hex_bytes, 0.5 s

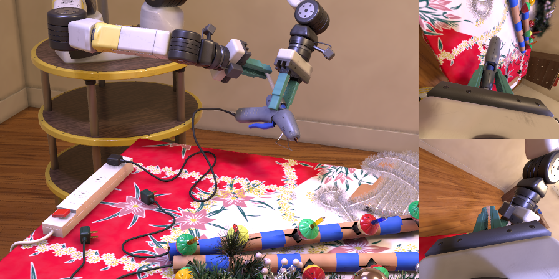R 138 579 1764, 78 40 48, 56 -78 -27, 10. L 168 647 1666, -36 78 -52, -55 -63 -55, 33. Camera 825, 0 40 92, 100 1 0

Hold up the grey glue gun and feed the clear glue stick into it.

7D08067FC800800800FFF800800800800800800C61
